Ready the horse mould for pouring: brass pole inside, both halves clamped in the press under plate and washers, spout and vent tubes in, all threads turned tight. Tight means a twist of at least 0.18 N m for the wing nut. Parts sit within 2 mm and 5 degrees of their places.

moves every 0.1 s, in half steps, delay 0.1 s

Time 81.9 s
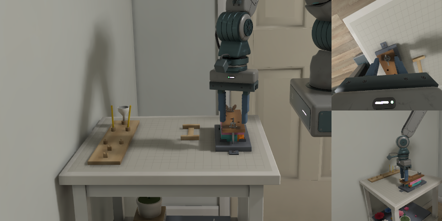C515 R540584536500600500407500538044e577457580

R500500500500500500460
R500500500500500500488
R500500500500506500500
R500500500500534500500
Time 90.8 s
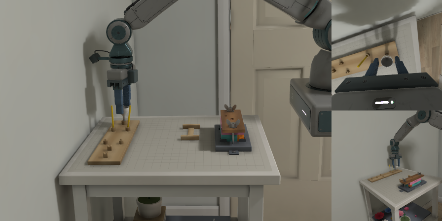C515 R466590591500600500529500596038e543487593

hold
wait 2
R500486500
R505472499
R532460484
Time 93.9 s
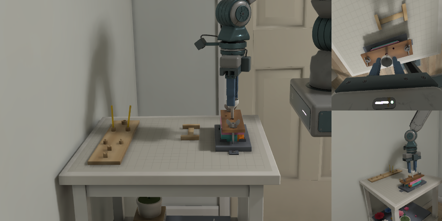C515 R542577555500600500529500596033e591450582

R500512500
R500510500
R500510500
R500512500
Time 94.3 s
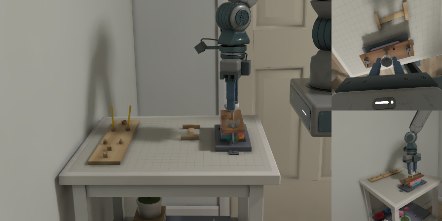C515 R542579555500600500529500596033e590450581

R500514500
R500514500
R500496500
hold
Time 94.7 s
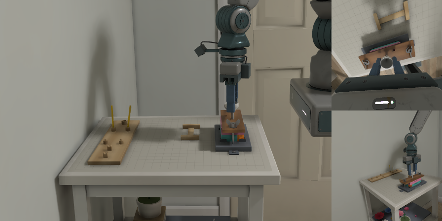C515 R542581555500600500529500596032e588451580

hold
hold
hold
hold
R500496500
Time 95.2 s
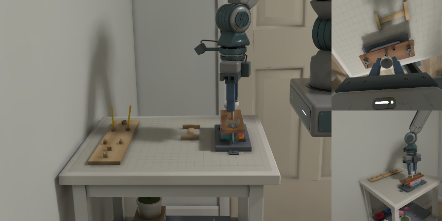C515 R542580555500600500529500596032e589451580

R500490500
R500482500
R499480502
R499484502
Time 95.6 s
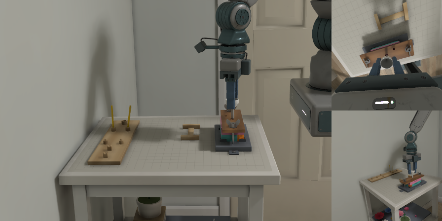C515 R542578555500600500529500596032e590450581

R500490500
R500494500
hold
hold
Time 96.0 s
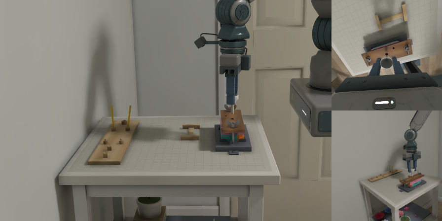C515 R541576555500600500529500596032e592449582

hold
R502502501
R502506501
R502508501
R500508500
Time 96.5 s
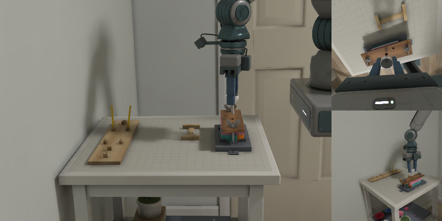C515 R542576555500600500529500596032e592449582

R500508500
R500510500
R500510500
R500512500
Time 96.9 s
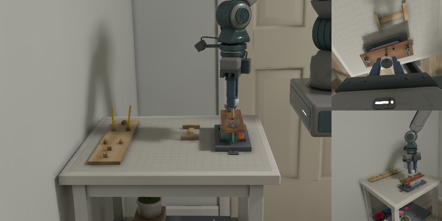C515 R542578555500600500529500596032e590450581

R500512500
R500512500
R500510500
R499510502
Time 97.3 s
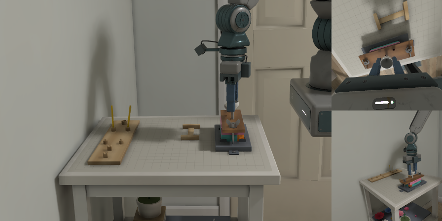C515 R542581555500600500529500596032e588451580

R499510502
R500512500
R502512501
R500500500
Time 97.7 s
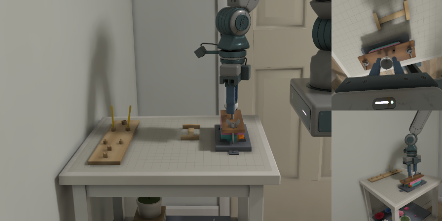C515 R541582555500600500529500596032e587452580

hold
hold
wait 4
R502496501
R502490501
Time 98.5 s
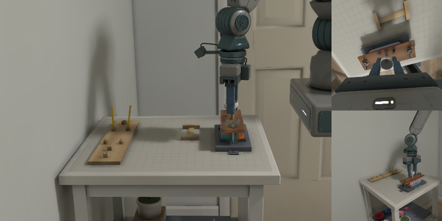C515 R541582555500600500529500596032e587452579

R502482501
R500478500
R500476500
R500480500
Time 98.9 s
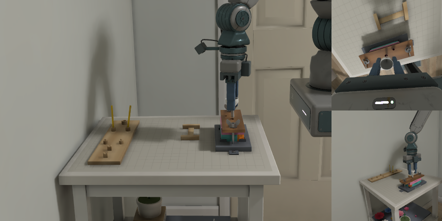C515 R542579555500600500529500596032e590450581

R500484500
R500490500
hold
hold
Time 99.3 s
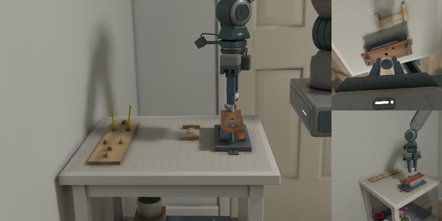C515 R542576555500600500529500596032e592449582

hold
R500506500499500502496
R498514499501500503500
R498518499501500505500
R498516499501500505500
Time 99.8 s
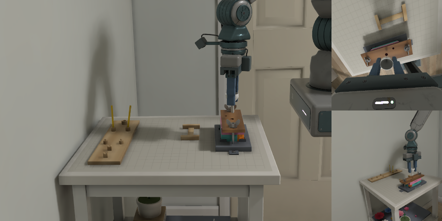C515 R542577555499600500529500596032e591450582

R500512500501500505500
R500510500
hold
hold
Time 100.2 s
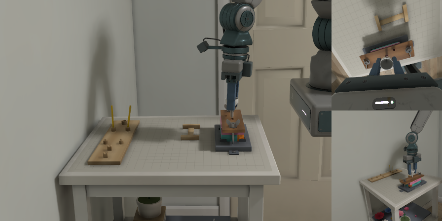C515 R541580555495600501529500596032e591450580

hold
R502500501
R500504500
R500508500
R500510500
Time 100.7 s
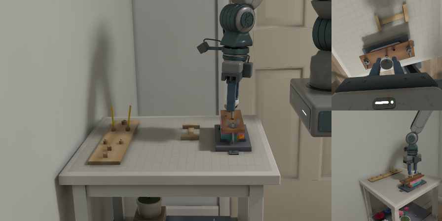C515 R541581555495600501529500596032e590451579

R500508500
R499506502
R499504502
R500504500
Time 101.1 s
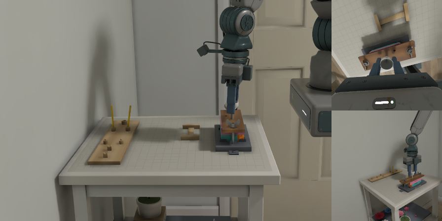C515 R541582555495600501529500596032e589451579

R500504500
R500504500
R500506500
R500508500
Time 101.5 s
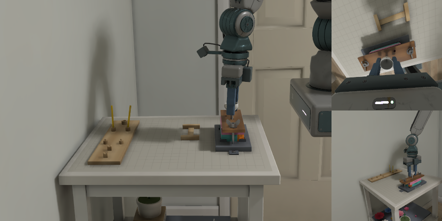C515 R541583555495600501529500596032e588452578

R500510500
R500508500
R500508500
R500506500
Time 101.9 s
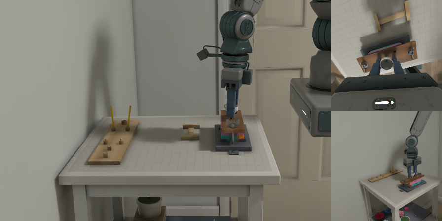C515 R541585555495600501529500596032e587452577

R500506500
hold
R500500500
hold
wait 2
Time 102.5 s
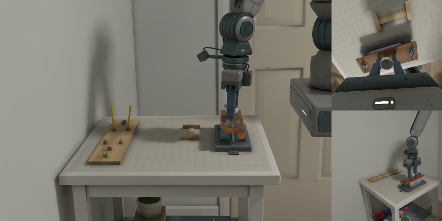C515 R541586555495600501529500596032e586453577

hold
hold
R500500500500500500512
hold
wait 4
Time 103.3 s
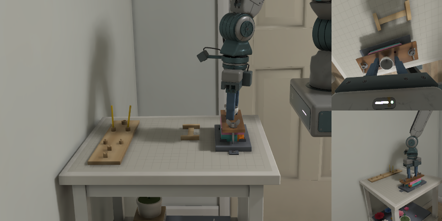C515 R541586555495600501529500596044e586453577

hold
hold
hold
hold
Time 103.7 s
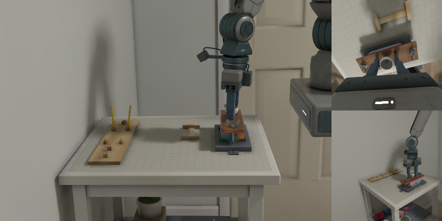C515 R541586555495600501529500596044e586453577

hold
hold
R502498501
R503484499499500495500
R499468502496500491500
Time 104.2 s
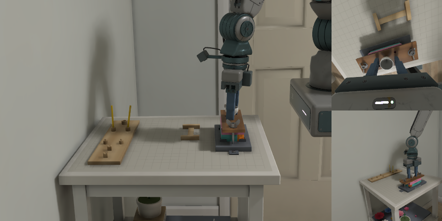C515 R541586555495600501529500596044e587453577

R477452507
R451444513499500497500
R414452519
R386470528500500500473
